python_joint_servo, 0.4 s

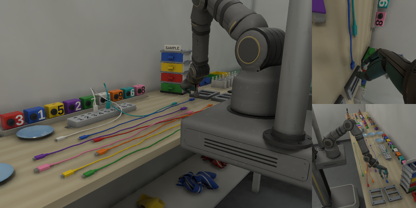R joints 17 48 -21 108 4 -31 -47, 478 -352 44, 3 -76 -65, 100 3 0, 11, tips 13 23 105, 13 56 106, 5 37 62. Torso joints 536. Base. Camera -182 704 326, 62 -74 -26, -77 -64 0
arm.servo_j([0.290, 0.834, -0.373, 1.890, 0.064, -0.542, -0.813])
arm.gripper.move(0.011)
arm.move_thumb(0.013, 0.023, 0.105)
arm.move_index(0.013, 0.056, 0.106)
arm.move_middle(0.005, 0.037, 0.062)
torso.move(0.536)
base.move(0.000, 0.000, 0.000)

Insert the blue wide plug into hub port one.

arm.servo_j([0.288, 0.856, -0.372, 1.877, 0.072, -0.550, -0.811])
arm.move_thumb(0.012, 0.022, 0.105)
arm.move_index(0.012, 0.056, 0.106)
